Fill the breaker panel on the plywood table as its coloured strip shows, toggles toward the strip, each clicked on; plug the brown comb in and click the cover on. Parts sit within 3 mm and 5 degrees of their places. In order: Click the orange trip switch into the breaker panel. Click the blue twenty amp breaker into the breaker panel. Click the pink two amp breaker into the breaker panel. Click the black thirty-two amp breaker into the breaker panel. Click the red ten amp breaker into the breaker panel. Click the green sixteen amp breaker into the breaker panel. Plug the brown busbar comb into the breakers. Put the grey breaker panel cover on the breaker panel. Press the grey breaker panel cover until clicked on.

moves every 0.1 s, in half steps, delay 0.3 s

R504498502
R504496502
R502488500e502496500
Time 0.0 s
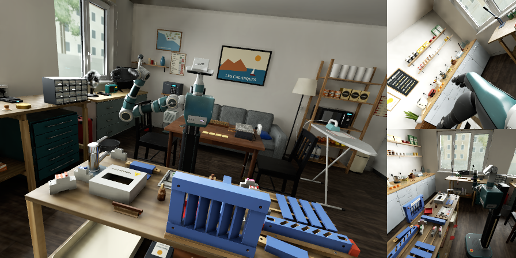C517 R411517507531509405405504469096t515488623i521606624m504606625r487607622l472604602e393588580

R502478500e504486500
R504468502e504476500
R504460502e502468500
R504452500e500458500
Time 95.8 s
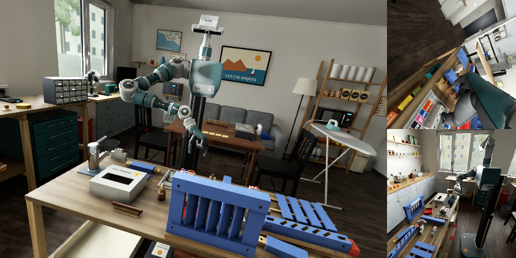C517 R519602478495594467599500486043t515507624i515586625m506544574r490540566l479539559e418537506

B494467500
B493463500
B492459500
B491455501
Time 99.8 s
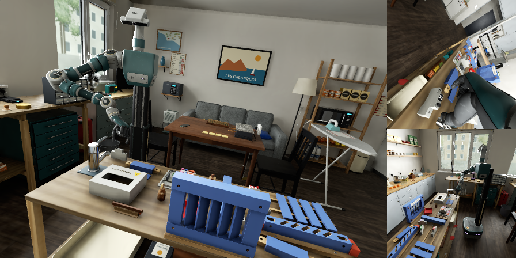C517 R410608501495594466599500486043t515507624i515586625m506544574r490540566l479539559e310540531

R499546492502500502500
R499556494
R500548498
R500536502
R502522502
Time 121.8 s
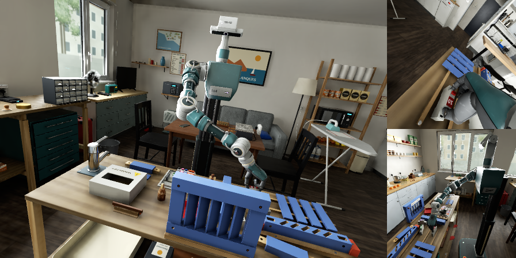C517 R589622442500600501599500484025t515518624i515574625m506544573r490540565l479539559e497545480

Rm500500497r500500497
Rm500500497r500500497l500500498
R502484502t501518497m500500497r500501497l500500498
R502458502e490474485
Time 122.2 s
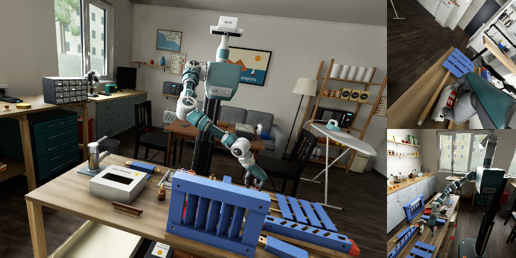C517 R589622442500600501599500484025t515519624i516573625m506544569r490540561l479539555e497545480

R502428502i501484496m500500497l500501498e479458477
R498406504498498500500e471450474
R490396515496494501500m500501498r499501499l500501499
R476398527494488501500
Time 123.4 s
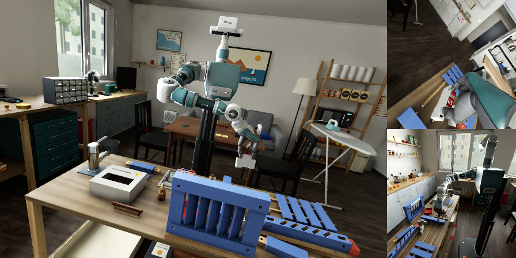C517 R573586455501599485600500509025t515519624i515573625m506545563r490543556l478542551e470525476

R425500539492464497500
R421502533494464499500
R418502524496462500500
R417502518500462500500e448488544
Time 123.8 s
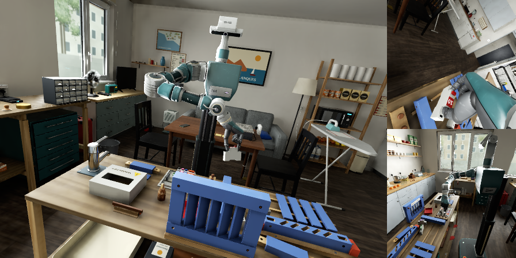C517 R558583465509596475594500534025t515519624i515573625m506545563r490543556l478542551e453522483

R416502510502462502500e457488539
R417500502503462504500e468488530
R418500494507464507500e479490520
R417500486509464509500e489488509
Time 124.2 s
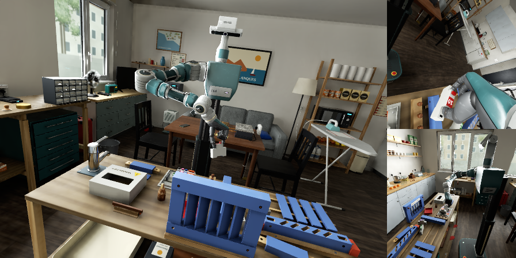C517 R540584470517595476581500558025t515519624i515573625m506545563r490543556l478542551e440520493

R418504482509464511500e496490501
R420508478508466513500e503492494
R421516474508466515500e512496485
R423524470510466517500e519498478
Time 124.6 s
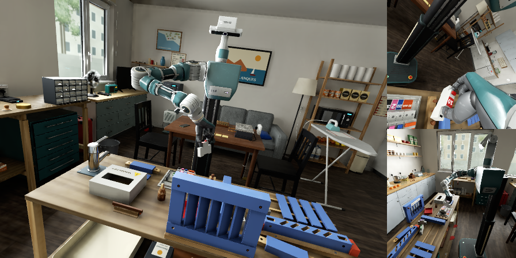C517 R522584469519597484563500578025t515519624i515573625m506545563r490543556l478542551e435517498

R425540469508468519500e526504473
R429558469505470521500
R441576474506476519500
R456590480504482515500
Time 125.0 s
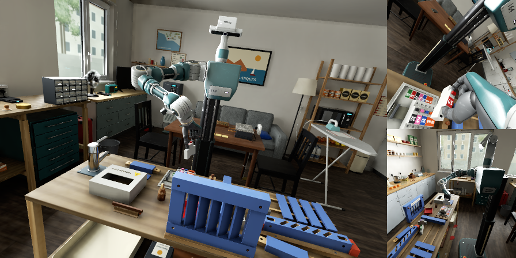C517 R505587464513599495541499591025t515519624i515573625m506545563r490543556l478542551e437516496

R473586489501488508500
R488560497500494504500
R498532502e515510490
R502512502e509500493
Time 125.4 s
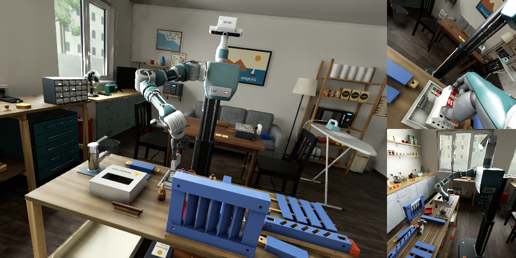C517 R491603459503600500524499597025t515519624i515573625m506545563r490543556l478542551e443521491

hold
hold
hold
hold
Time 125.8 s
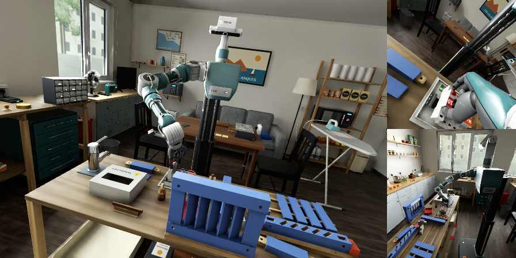C517 R490612458501600501521499598025t515519624i515573625m506545563r490543556l478542551e447525490

hold
hold
R504496502
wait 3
R510516501500500504500
R518532500499500506500
R520534500
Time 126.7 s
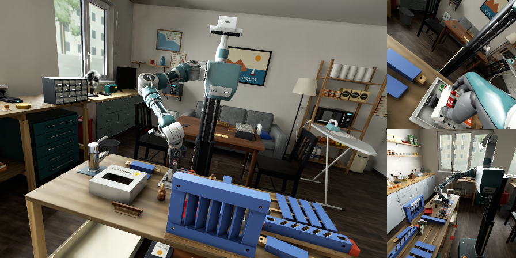C517 R490611458501600500521499598025t515519624i515573625m506545563r490543556l478542551e447524490

R514524500
R508518501
R502516502
hold
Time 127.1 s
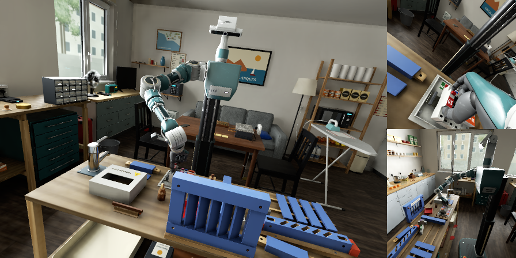C517 R492617458498600500521500598025t515519624i515573625m506545563r490543556l478542551e450528488

R504502502
hold
hold
R502500502
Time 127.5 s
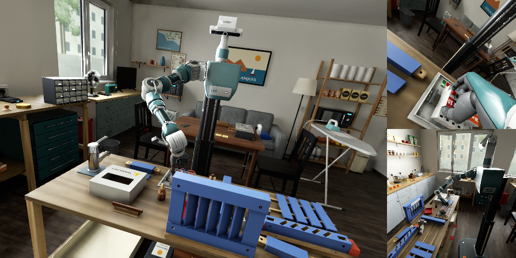C517 R493620457499600500521500598025t515519624i515573625m506545563r490543556l478542551e452530488

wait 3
R502504502
R502510502
R502518502
R502528502t500517497
R500536502t501516497i502483497
R500536502
R500534504
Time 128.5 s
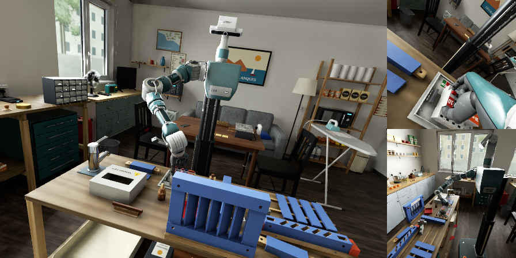C517 R493620457499600500521500598025t515519624i515573625m506545563r490543556l478542551e452530488

R500518502
R500500502
R502496502
R502496502
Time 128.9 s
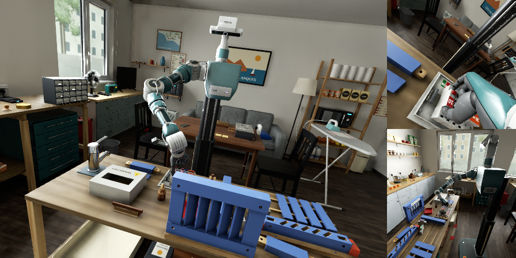C517 R493621458499600500521500598025t515519624i515573624m506545563r490543556l478542551e453531487

hold
Rt501512498i502486498
Rt500504499i500496499
Rt500499500i500501500
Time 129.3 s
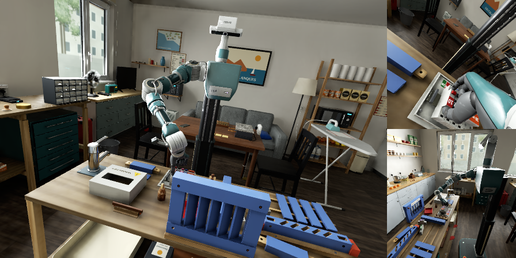C517 R493620457498600501521500598025t515519624i515574625m506545563r490543556l478542551e452530488

Ri500501500
Rt500499500i500502500
Rt500498500i500502500
Rt500496500i500504500m500500502r500499501l500499501
Rm500499506r500497503l500500503
Rr500498506l500499504
Rm500500506
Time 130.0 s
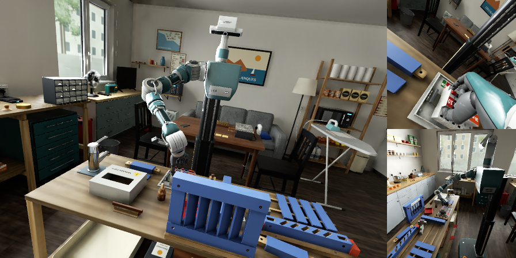C517 R493620457498600500521500598029t515517624i515577625m506545563r490543556l478542551e452530488

Rm500500506r500500503l501498505
Rr500500502l501498503
Rr500500502l501499503
Rm500500501r500500502
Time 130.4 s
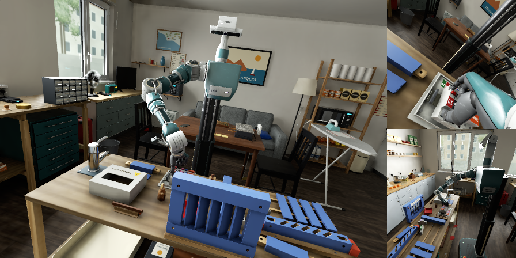C517 R493620457498600500521500598033t515513624i515580625m506544569r490540561l478541555e452530488

Rr500500502
R502494502t500498500i500503500r500500502l500500501
R504472502t500494500i500507500e492482497
R508450501500502500500e486470496
R528438489499510496500
